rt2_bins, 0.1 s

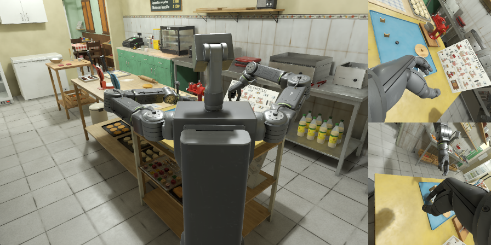R 573 -133 291, 0 0 -100, 6 100 0, 5, tips 13 27 104, 13 52 106, 5 37 62, -8 34 55, -18 33 50. L 606 93 272, 20 -93 -30, -82 -32 47, 46, tips 13 -10 104, 20 -69 106, 6 -69 105, -8 -33 56, -18 -33 50. Base. Camera -726 31 765, 90 8 -42, 8 -100 -3

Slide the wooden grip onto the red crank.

0 128 128 128 128 128 128 239 128 128 128 128 128 128 128 128 128 128 128 128 128 128 128 140 136 118 130 120 131 109 128 128 128 128 128 128 128 128 128 128 128 128 128 128 128 128 128 128
